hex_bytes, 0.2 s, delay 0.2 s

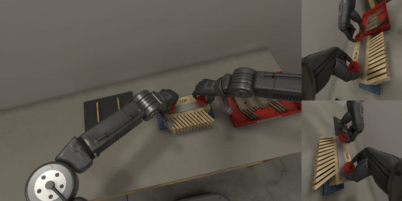R 116 677 317, 0 100 0, -88 0 48, 18, tips 13 18 104, 12 61 105, 5 38 53, -8 36 47, -18 35 43. L -1 679 293, -1 100 0, -63 -1 -78, 18, tips 13 -18 104, 13 -60 105, 6 -37 53, -9 -36 47, -19 -35 42. Base. Camera 814, -10 90 43, 99 11 0

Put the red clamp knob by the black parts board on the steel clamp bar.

7F780083F800803839F528008267F38027E77FC8008008008008008008008008007F88058327FB803838F4D800800800800800800800800800800800800800800800800800800
